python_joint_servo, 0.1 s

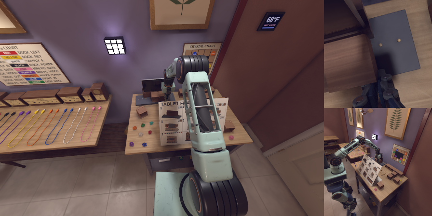R joints -8 56 3 72 -4 40 2, 693 115 55, 21 3 -98, 18 -98 1, 2. Torso joints 421. Base. Camera -2 137 706, 67 2 -74, 3 -100 0
arm.servo_j([-0.143, 0.982, 0.052, 1.254, -0.075, 0.697, 0.042])
arm.gripper.move(0.002)
torso.move(0.421)
base.move(0.000, 0.000, 0.000)

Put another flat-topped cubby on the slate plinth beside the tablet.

arm.servo_j([-0.146, 0.990, 0.051, 1.241, -0.076, 0.706, 0.043])
arm.gripper.move(0.000)
